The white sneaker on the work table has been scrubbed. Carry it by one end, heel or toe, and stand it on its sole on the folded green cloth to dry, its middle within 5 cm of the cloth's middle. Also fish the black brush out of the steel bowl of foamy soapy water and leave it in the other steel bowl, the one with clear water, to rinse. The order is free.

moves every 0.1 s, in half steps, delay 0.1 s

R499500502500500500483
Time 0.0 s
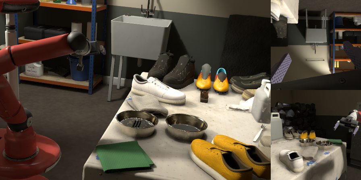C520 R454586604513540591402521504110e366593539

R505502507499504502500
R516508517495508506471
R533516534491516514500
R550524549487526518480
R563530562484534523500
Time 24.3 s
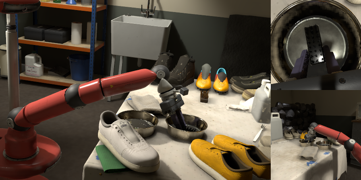C520 R556638541546585473449500414031e447619559

hold
hold
hold
R495488502
R488470506500498500500
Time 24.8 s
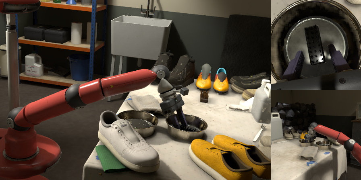C520 R556638541545585473449500414052e447619559

R479444512499496497500
R468420516497494496500
R457404519497494496500
R449400522499494497500
R445408522
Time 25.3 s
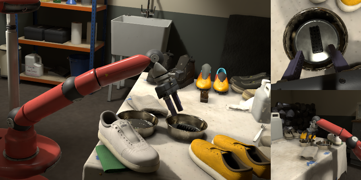C520 R549620545548583474452500412052e443613561

R446420520498496499500
R456438517498496499540
R468456511499498497540
R481476506500500500540
R490490502500500500536
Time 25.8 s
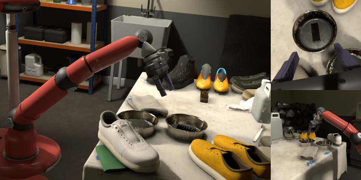C520 R538604549550582474455500411081e436604564

hold
R498498499
hold
hold
hold
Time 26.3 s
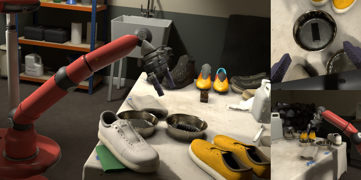C520 R537603549550583474455500411110e436603564

hold
hold
hold
hold
hold
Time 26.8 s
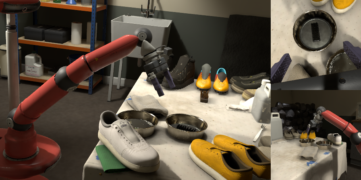C520 R537603549550583474455500411110e436603564

hold
hold
hold
hold
hold
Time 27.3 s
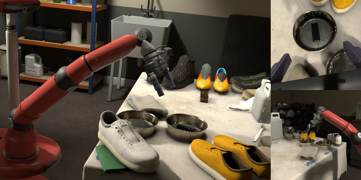C520 R537603549550583474455500411110e436603564

hold
hold
hold
hold
hold
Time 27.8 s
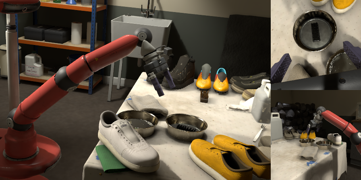C520 R537603549550583474455500411110e436603564

done
